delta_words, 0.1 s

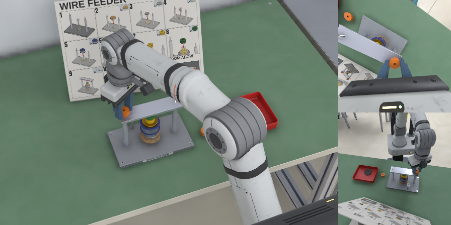R -97 1086 929, 0 100 0, -59 0 -81, 29. Camera 2099, 1 76 65, 100 -2 0

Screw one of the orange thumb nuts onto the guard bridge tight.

R right 0 ccw 13 open 15
